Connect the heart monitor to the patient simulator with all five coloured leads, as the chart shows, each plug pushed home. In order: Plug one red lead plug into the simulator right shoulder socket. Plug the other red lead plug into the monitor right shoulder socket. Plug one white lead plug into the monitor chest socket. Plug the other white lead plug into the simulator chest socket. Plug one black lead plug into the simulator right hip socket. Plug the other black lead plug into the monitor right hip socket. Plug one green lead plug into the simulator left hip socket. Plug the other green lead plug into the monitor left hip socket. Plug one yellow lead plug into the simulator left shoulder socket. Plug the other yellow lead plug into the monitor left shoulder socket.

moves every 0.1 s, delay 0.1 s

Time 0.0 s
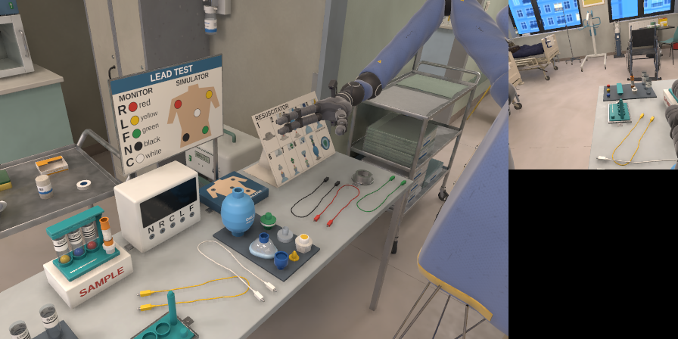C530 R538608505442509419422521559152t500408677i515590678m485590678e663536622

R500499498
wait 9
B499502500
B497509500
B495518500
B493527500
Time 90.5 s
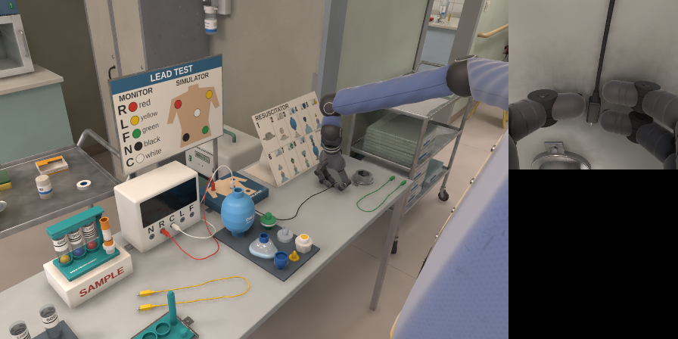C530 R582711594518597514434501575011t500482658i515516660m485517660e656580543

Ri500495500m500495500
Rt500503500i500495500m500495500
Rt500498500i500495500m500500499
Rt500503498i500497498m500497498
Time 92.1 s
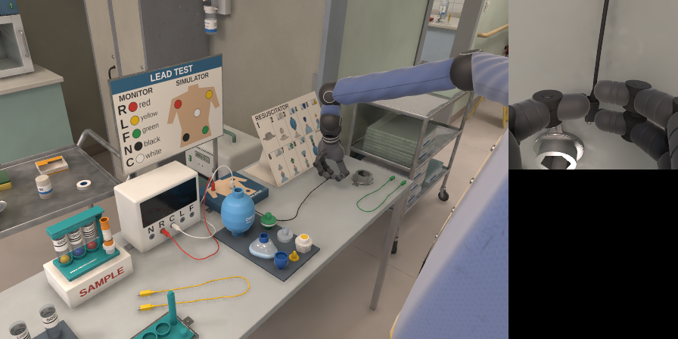C530 R575695593514598516430499571003t500485658i515510660m485512661e658574544

R456455491501490505500e485482504
R455456491501490505500
R456457491501490505500t500509495i500493496m500491495
R456457491502490504500
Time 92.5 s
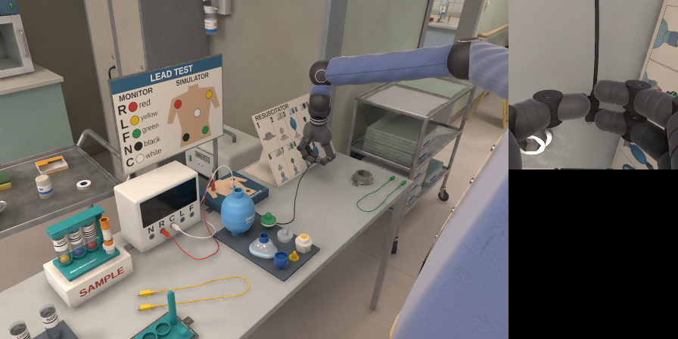C530 R558679590506598519421493561003t500486659i515510660m485513661e654568545

R456456491503490504500t500510495i500492496m500490495
R456456491503490505500t500511494i500492495
R455456491503490505500e481485501
R456457490503490504500t500512493i500491495m500488494e479484502
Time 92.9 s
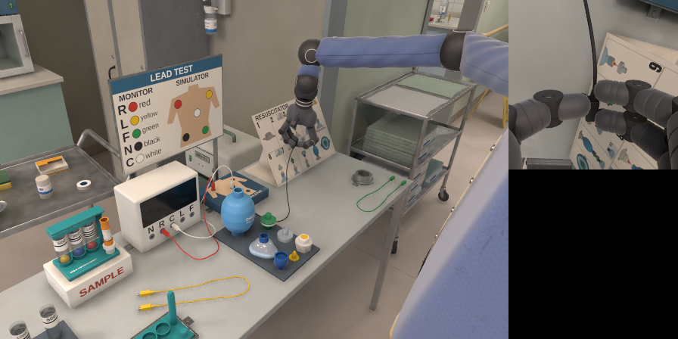C530 R536659587495597523413484546003t500486659i515510660m485513661e645561546

R455456490503490505500e479483501
R455459488503490504500t500513492i500490494m500487493
R454458487504489504500
R452464482504489504500
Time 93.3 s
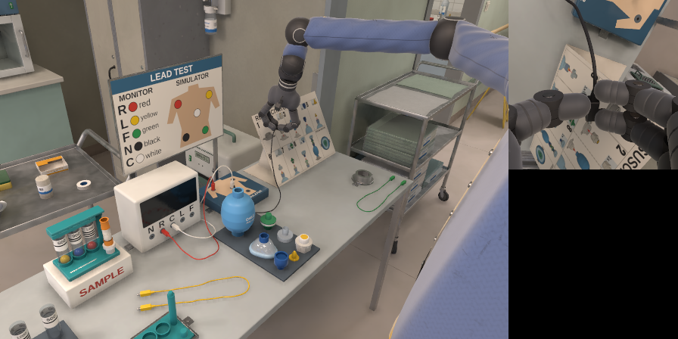C530 R518643584486596526408478533003t500486659i515510660m485513661e638555546

R451468477503489504500t500514491i500488493m500486492e470488498
R451475471502490503500e467473496
R451482466502490502500e466466494
R452489462502489501500t500516490i500487492m500485491e464480493
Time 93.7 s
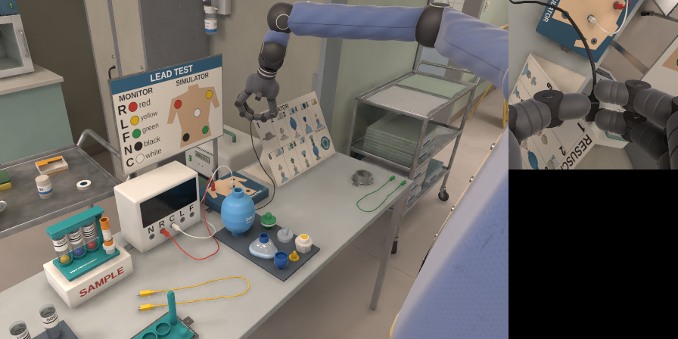C530 R497631575478594527406472518003t500486659i515510661m485513661e625546546

R453494459501489501500e461492492
R455499457501490500500
R455501457501491500500t500517489i500486492m500484491
R455504456501491500500
